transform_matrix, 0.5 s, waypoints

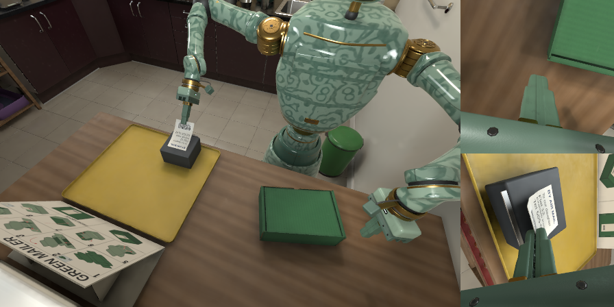R 397 -479 135, 67 1 -74, 74 1 67, 0. L 636 160 148, 12 -10 -99, -96 -26 -9, 0. Base. Camera 940 -121 702, -61 -19 -77, -32 95 2
right matrix: -0.016 0.739 0.674 0.397 1.000 0.012 0.011 -0.479 0.000 0.674 -0.739 0.135; gripper: 0.000
left matrix: 0.248 -0.961 0.120 0.636 -0.960 -0.261 -0.099 0.160 0.126 -0.090 -0.988 0.148; gripper: 0.000
base: 0.000 0.000 0.000

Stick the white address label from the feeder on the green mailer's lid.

right matrix: -0.034 0.839 0.543 0.436 0.999 0.035 0.010 -0.454 -0.010 0.543 -0.840 0.186
left matrix: 0.248 -0.961 0.120 0.636 -0.960 -0.260 -0.099 0.160 0.126 -0.090 -0.988 0.148
